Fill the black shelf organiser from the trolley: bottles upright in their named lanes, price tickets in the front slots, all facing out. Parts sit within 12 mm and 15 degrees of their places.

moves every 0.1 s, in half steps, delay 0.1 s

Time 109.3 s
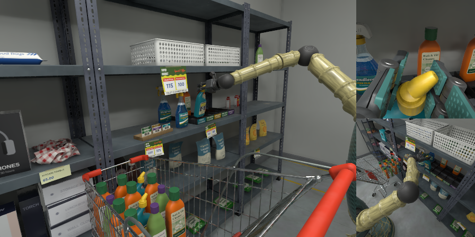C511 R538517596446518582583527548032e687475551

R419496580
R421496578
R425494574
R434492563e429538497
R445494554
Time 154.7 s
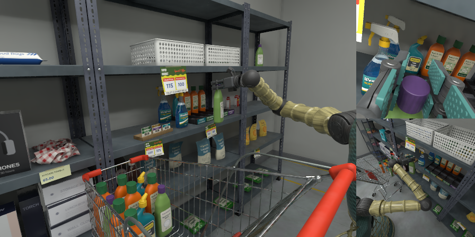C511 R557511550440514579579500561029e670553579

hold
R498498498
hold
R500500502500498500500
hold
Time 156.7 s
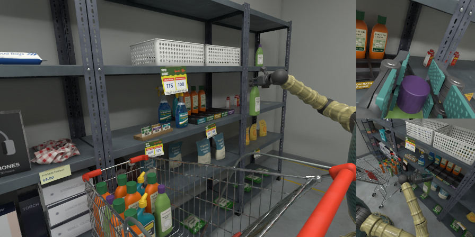C511 R627511590474514595596500527028e748556573

R495496494 B500500450
B500500461
R495494494500500500500 B500500474
R493494495 B500500488
R491496493
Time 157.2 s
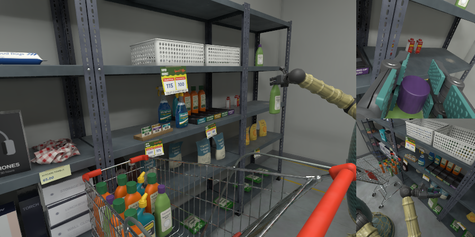C511 R668511600493514599600500507029e778554561

hold
hold
hold
hold
hold
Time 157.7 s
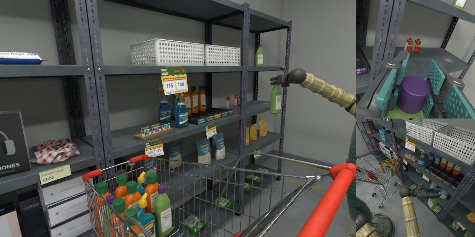C511 R667511599494514599600500506029e778553561

hold
hold
hold
R487494507
R472496523
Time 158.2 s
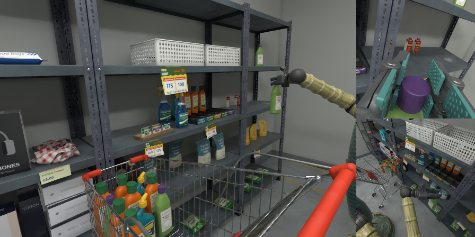C511 R668511600494514599600500506029e778554561

R452496549
R436496570e477428508
R426494584e463418512
R422498588500496500500
R416498588502490500500
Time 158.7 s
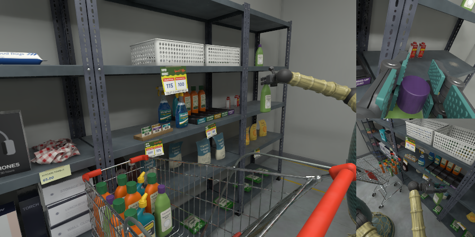C511 R656510613495514599600500506029e772537563

R414496585504482502500
R415498581506472501500
R419502576506466501500
R426502565506468501500
R431498553506472501500
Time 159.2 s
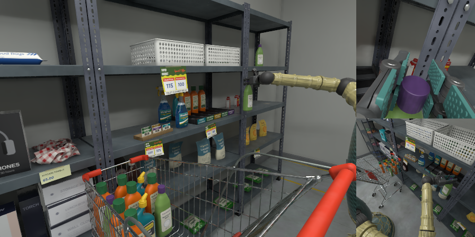C511 R630511640477510597597500523029e761523565

R436496546504482502500
R440494546502490500500
R443494550
R445492554502498500500
R444492562e430460505
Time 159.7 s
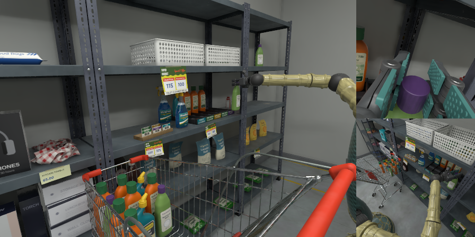C511 R613512656463508593593500537029e749514567

R442492570
R443494572
R445496574
R445496578
R447496579
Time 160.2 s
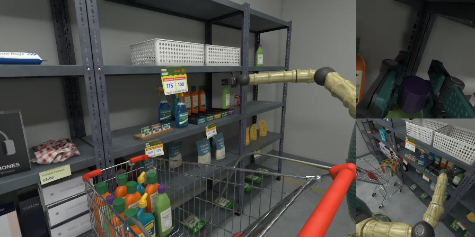C511 R599512674463507592593500537029e726505569

R449498573
R450498565
R445494558
R443492552
R439492552
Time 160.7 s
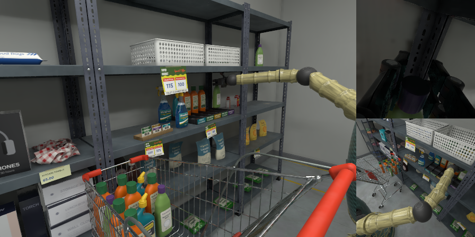C511 R582512696462508592593500538029e699505569

R439492552
R452492543
R471492529
R493492515
hold
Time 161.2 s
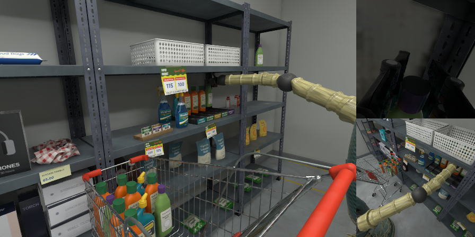C511 R568512708462508592593500538029e669513566

R502492496502500500500
hold
hold
hold
hold
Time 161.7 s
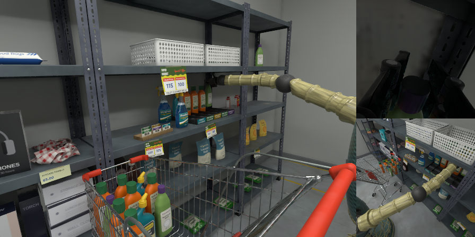C511 R567512710463507592593500538029e667514565

R502492496
R506492495
R506492497
hold
R500494496
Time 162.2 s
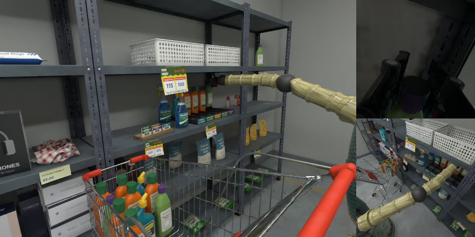C511 R568511710463507592593500538029e668514566

hold
hold
hold
R500498498
R498502500498500500500
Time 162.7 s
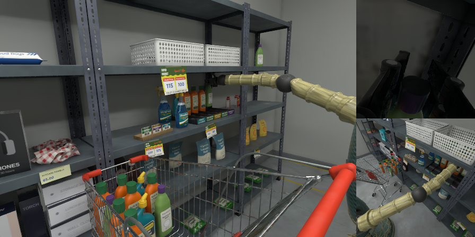C511 R568512710463507592593500538029e668514566

R498504500
R498506498498500498500
R498506498
R498504500
R498504500498500500500
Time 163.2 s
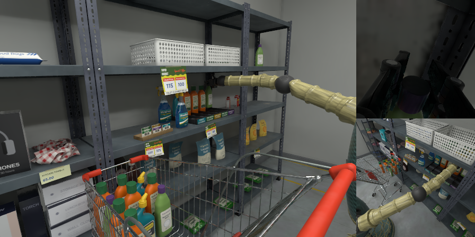C511 R567515711463509592593500538029e666516566

R498504500498500498500
R498504500498500498500
R498504500
R500504500498500500500
R500504500
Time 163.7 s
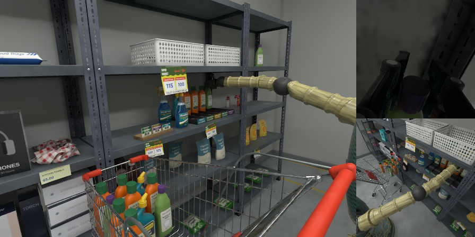C511 R567517712463511592593500538029e664518565

R498504498498500498500
R498504498
R498506498
R500506498
R500506498
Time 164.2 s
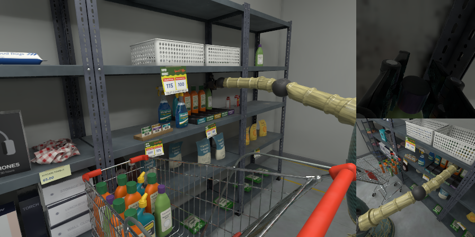C511 R566520713463513592593500538029e662520565

R500506496
R500504496498500500500
R502504496
R500502496
hold
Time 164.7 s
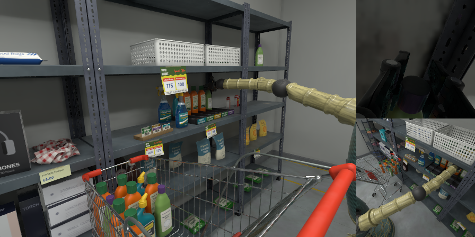C511 R566523713463514592593500538029e662521566

hold
hold
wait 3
R499494494
hold
hold
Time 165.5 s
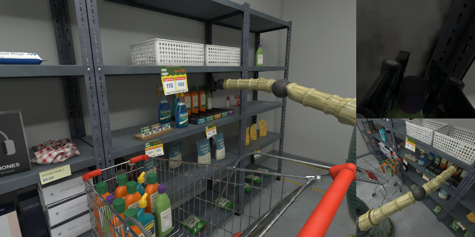C511 R566524713463514592593500538029e662521566

R500496498500500500521
hold
R500494496
hold
hold
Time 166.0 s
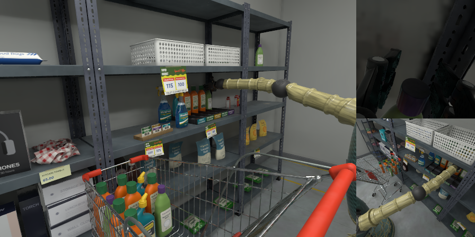C511 R566523713463514592593500538050e662522565

R505500487
R511498473
R526494453e588446514
R532496437500500498500e610446514
R545496427e622452512
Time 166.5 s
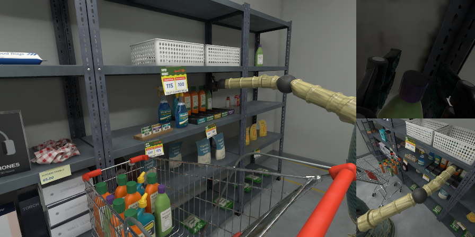C511 R569523707463514592593500537050e673514567

R565498419e638460511
R580498416e647474508
R588498413
R586502413
R582502414
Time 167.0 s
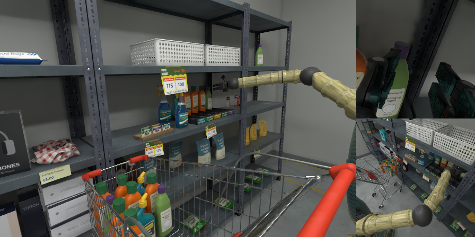C511 R587522685463513592593500537050e711505570

R578500414
R570500415
R561500420
R551500429
R550500435
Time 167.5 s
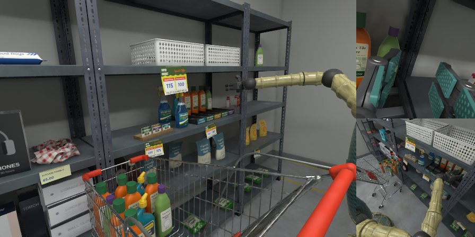C511 R608522661463513592593500538050e742510568

R552500439
R558498438498508498500
R568492433494520499500
R573486427492530497500e529518493
R581482420489540495500e516522500
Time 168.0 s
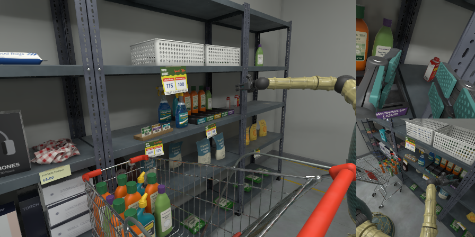C511 R624522644469515594595500532050e760520565

R584482416490540497500e512522501
R584490414492530499500e524542500
R584494414494518499500e534560497
R584500414496512498500e540570494
R582500414496510498500e537572492
